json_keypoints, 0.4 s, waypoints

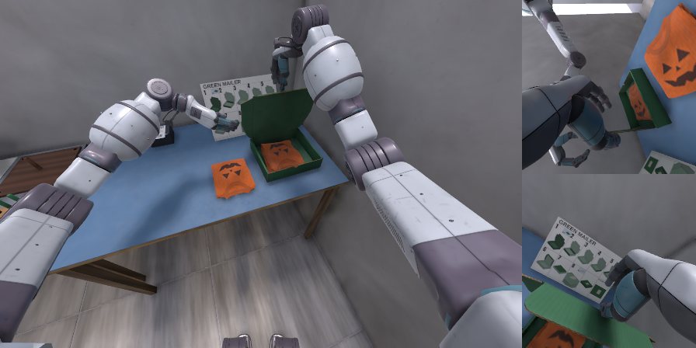R 960 -78 1138, 8 3 -100, 94 32 8, 40, tips 21 28 153, 30 88 155, 6 88 155. L 825 141 1039, 61 -62 -49, 72 69 3, 61, tips 22 -17 153, 30 -99 154, 6 -99 154. Base. Head 0 50. Camera 178 0 1457, 64 0 -76, 0 -100 0
{"right": {"points": [950.9, -81.0, 1257.4, 932.2, -87.6, 1135.3, 988.6, -68.3, 1140.3], "thumb": [20.7, 27.6, 152.5], "index": [29.7, 87.7, 154.8], "middle": [5.6, 88.0, 154.6]}, "left": {"points": [750.9, 214.9, 1097.3, 853.9, 168.8, 1039.6, 795.3, 112.4, 1037.5], "thumb": [21.6, -17.1, 153.0], "index": [29.6, -98.8, 154.5], "middle": [6.0, -98.9, 154.2]}, "base": [0.0, 0.0, 0.000], "head": [0.001, 0.874]}

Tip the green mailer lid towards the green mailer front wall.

{"right": {"points": [958.8, -79.5, 1229.7, 939.6, -86.3, 1107.6, 997.0, -66.7, 1112.6], "thumb": [21.3, 26.7, 153.1], "index": [29.7, 87.8, 154.8], "middle": [5.6, 88.2, 154.7]}, "left": {"points": [754.8, 215.1, 1095.1, 857.7, 169.1, 1037.2, 798.9, 112.4, 1035.2], "thumb": [21.7, -16.8, 153.0], "index": [29.6, -99.0, 154.5]}, "base": [0.2, 0.3, 0.000]}
